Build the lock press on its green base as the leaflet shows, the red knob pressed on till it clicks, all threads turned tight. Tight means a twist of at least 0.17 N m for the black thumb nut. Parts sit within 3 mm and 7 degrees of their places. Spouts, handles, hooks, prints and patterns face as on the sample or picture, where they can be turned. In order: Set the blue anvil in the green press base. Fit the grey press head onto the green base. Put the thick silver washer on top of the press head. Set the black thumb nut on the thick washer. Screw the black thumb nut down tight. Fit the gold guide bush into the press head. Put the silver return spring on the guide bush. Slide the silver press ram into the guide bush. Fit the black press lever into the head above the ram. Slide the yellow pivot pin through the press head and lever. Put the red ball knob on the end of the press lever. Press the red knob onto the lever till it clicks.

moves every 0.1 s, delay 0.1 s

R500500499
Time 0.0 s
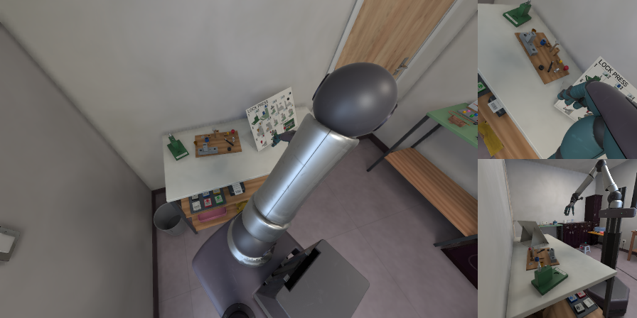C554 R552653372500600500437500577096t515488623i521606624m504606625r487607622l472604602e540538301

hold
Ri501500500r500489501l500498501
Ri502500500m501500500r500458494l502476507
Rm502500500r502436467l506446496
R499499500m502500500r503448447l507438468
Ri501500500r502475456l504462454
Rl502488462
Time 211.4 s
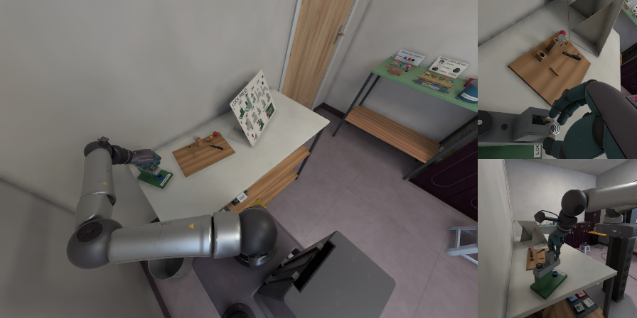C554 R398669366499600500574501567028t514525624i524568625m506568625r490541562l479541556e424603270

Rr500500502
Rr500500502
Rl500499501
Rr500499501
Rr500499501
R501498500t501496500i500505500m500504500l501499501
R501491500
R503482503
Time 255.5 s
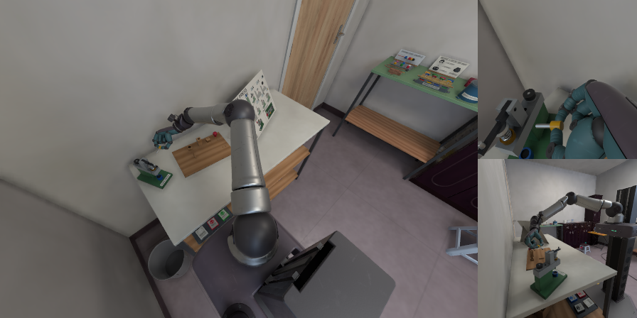C554 R400666386466563430410500543001t517535606i518557608m507545563r490543556l478542551e501595361

R483505485488502506500
R490503491
R496502496497501502500
hold
hold
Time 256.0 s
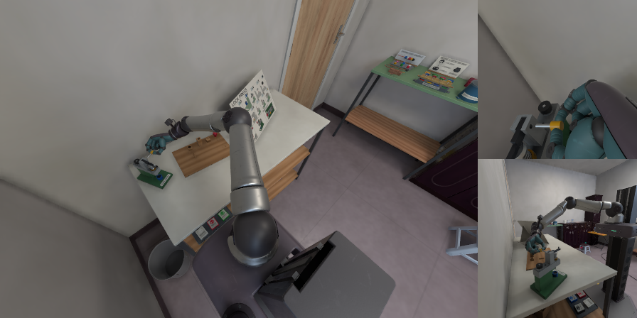C554 R394667381461550423411500545001t517535606i518557608m507545563r490543556l478542551e500601362

R501499499
R501499498
R500499495
R500500493
R500500493
hold
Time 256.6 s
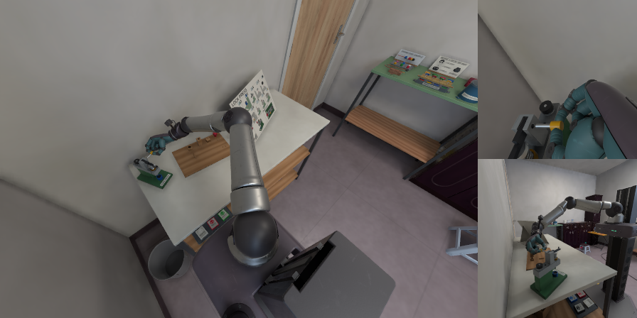C554 R394668380461550423411500545001t517535606i518557608m507545563r490543556l478542551e501600362

R500499499
hold
hold
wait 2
Rt505522485
hold
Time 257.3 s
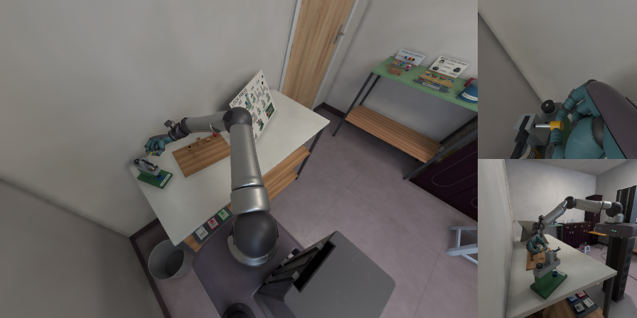C554 R394668380461550423411500545001t517535606i518557608m507545563r490543556l478542551e501600362

R501499500
hold
hold
R501500499
Rt501520488i505479485
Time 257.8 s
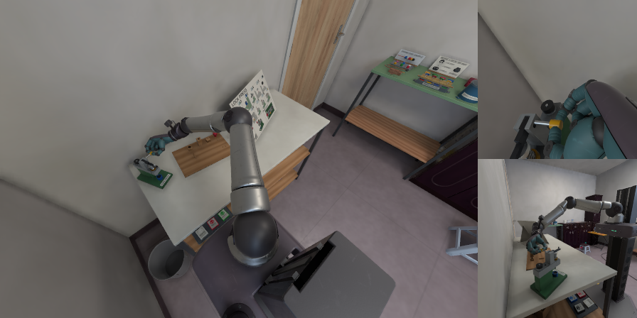C554 R394668380461550423411500545000t520535605i518557608m507545563r490543556l478542551e501600362

R501500499501499499500t500516491i504483488m500501498r500501498l500501499
R501500499503497499500t500511495i503487492
R500500498504496498500t499509496i502489493r500501499
R500501498505496498500
R500501498504496498500
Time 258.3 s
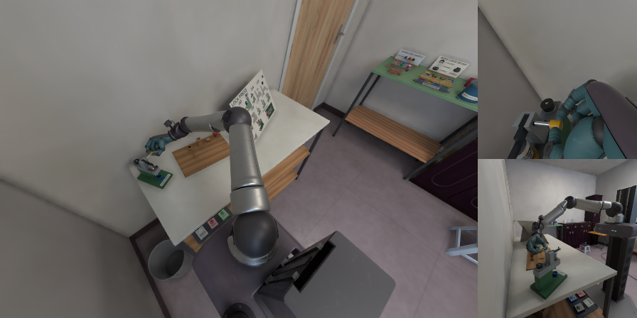C554 R394668380464553423409500543002t519535606i518557608m507546561r490544554l478543550e499599362

Rt501511495i503488493m500500501r500499501l501499501
Ri503488492
Rt501512494
Ri503487492
Rt501513494
Rt501513493i503486491
R500497500499499500500t501514493
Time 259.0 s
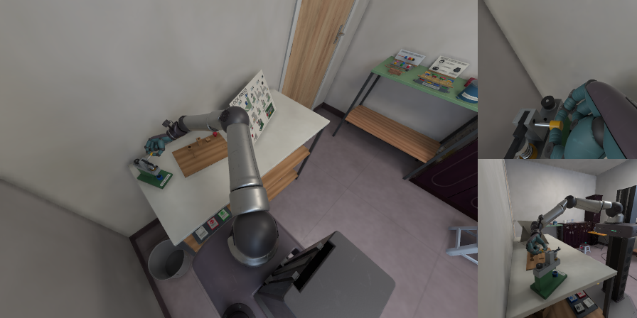C554 R394669379467556424408500540002t518534606i518557608m507546562r490543555l478542550e498599362

R500497500499498500500i503485490
Rt501515493
Rt501515492i503484489
R501499499t502516492
Rt502516491
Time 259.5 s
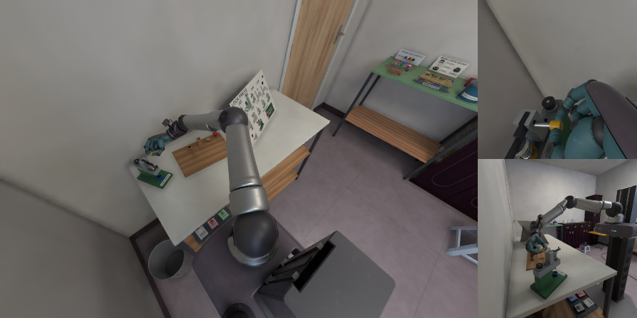C554 R394668380468555423408501538002t518534606i519557608m507546562r490543555l478542550e497600362

Rt502517491i503483488
R500498499500502501500t503517490
R499498499500504501500t503518490i504482487
R499498500499505501500
Rt503519489
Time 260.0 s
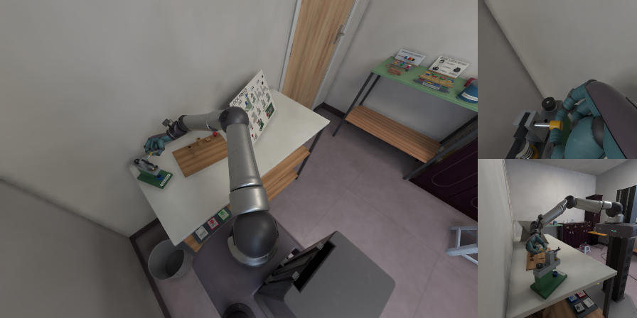C554 R394668380466554423409500541002t518534606i519556608m507546562r490543555l478542550e498599362

R501499500
Ri505481486
Rt503520488
Ri505480485
Rt503521487
R501500498i505479484
Rt503522487
R501500497t503522486
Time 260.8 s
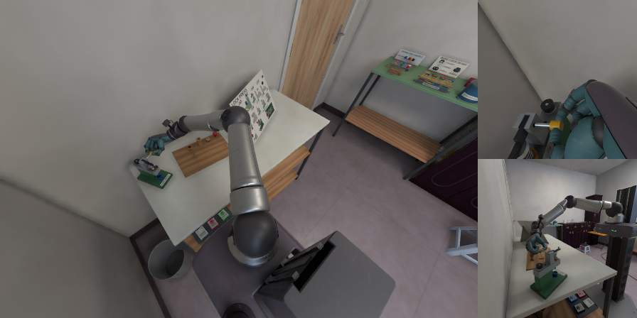C554 R394668380464554424410500543002t518535606i519556608m507546562r490543555l478542550e499599362

R500499497
R499499496
hold
hold
hold
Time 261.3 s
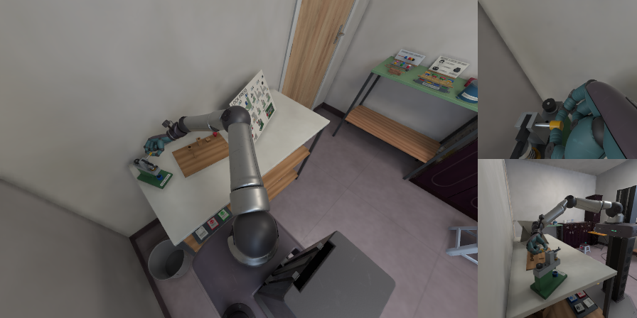C554 R393668379464554424410500543002t518535606i519556608m507546562r490543555l478542550e499599362

hold
R500499497
R499499495
R499499495
hold
hold
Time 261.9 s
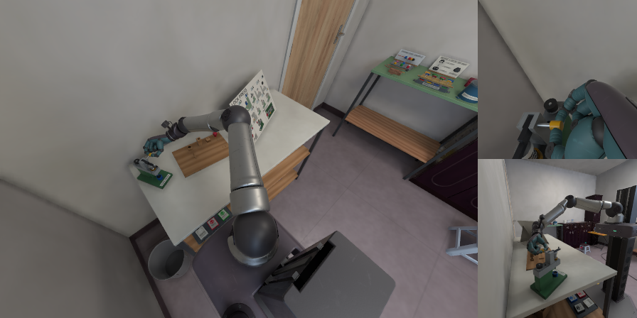C554 R393668378464554424410500543002t518535606i519557608m507546562r490543555l478542550e499598362

hold
R499500496
R499500494
R498500493
R498499493
hold
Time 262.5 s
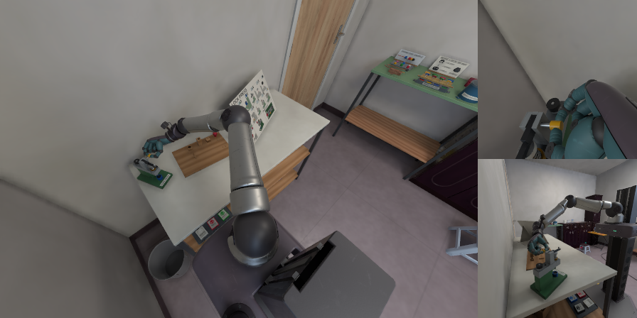C554 R392668376464554424410500543001t518535606i519557608m507546562r490543555l478542550e499598362

hold
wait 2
R500500497
R500500495
R499500493
R498500492
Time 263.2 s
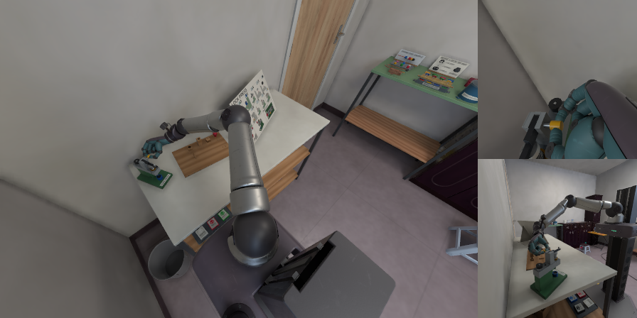C554 R392668375464554424410500543001t518535606i519557608m507546562r490543555l478542550e499598361

R498500492
R498499492
hold
hold
R500500497
